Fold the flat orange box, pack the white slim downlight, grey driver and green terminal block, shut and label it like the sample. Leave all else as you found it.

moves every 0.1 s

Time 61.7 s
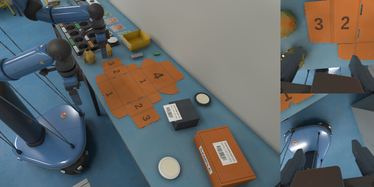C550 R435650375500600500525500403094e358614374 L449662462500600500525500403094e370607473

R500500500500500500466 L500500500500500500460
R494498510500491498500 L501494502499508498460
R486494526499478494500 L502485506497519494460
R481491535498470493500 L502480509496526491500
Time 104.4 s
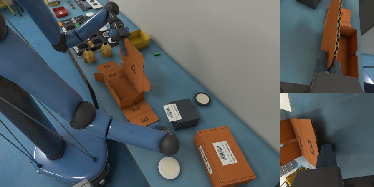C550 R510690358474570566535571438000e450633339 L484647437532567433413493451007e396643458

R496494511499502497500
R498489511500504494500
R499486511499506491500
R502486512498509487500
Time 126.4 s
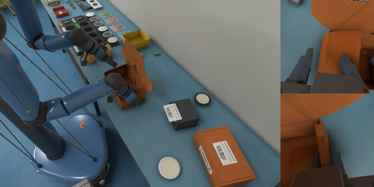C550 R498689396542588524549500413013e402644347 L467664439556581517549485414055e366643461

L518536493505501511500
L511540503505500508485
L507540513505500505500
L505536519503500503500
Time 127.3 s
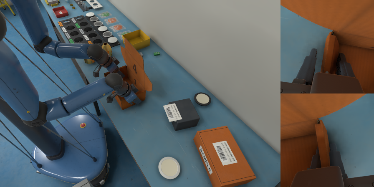C550 R498689396542588524549500413013e402644347 L474686442544587523549498413041e373644457

L499501502502500501500
hold
hold
L499503503501500500460
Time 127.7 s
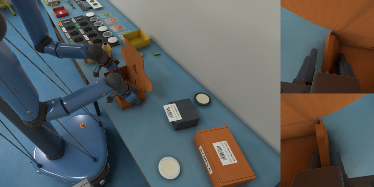C550 R498689396542588524549500413013e402644347 L474686442544587524549499413041e374644457

L499505503
L498505503
hold
L496504507
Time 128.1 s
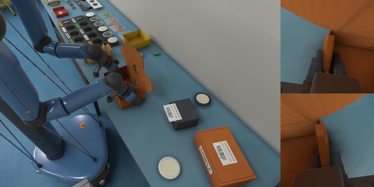C550 R498689397542588524549500413013e402644347 L474686442546586522548497413015e373644457

L498504504
hold
hold
L499508502501500501497
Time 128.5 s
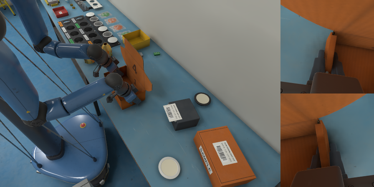C550 R498689396542588524549500413013e402644347 L473686443545586524549499413013e373644457

L500512501
L500516500501500501497
L500520500501500501497
L501517500
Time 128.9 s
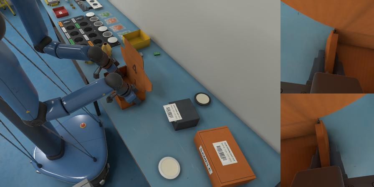C550 R498689396542588524549500413013e402644347 L473689443544586525549500413014e373644457

L501516500
L501516500
L501516500500500500500
L501515501
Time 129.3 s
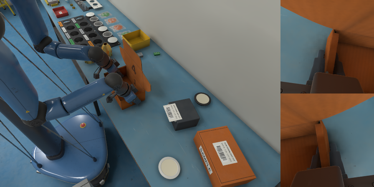C550 R498689396542588523549500413013e402644347 L473689442543587524549500413014e374644456

hold
hold
R504499501501499498521 L501505501501500499520
R505497501501500498500 L501497500
R506497500 L502494500
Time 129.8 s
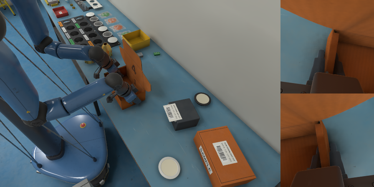C550 R499689396542587524549500413013e402644347 L473689442542588524549500413019e374644456

hold
hold
R498500500
hold
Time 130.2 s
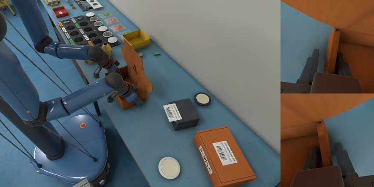C550 R499688396544587524549500413034e402644347 L473688442543587524549500413033e374644457

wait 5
R500500500
R499500500
hold
hold
hold
